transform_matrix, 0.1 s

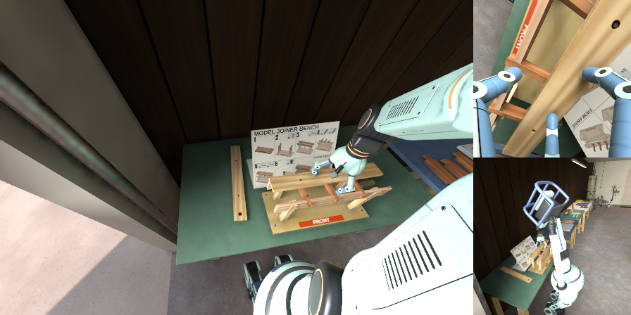R 276 -188 217, 1 0 -100, 100 -1 1, 87, tips 0 -52 147, 45 26 147, -44 26 147. Base. Head -10 52. Camera 47 197 709, 61 -11 -79, -17 -99 0
matrix: 0.009 1.000 0.010 0.276 1.000 -0.009 -0.003 -0.188 -0.002 0.010 -1.000 0.217; gripper: 0.087; thumb: 0.000 -0.052 0.147; index: 0.045 0.026 0.147; middle: -0.044 0.026 0.147
base: 0.000 0.000 0.000
head: -0.173 0.906

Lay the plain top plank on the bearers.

matrix: -0.013 1.000 0.012 0.278 1.000 0.013 -0.003 -0.181 -0.003 0.012 -1.000 0.236; gripper: 0.096; thumb: 0.000 -0.056 0.147; index: 0.049 0.028 0.147; middle: -0.050 0.028 0.147
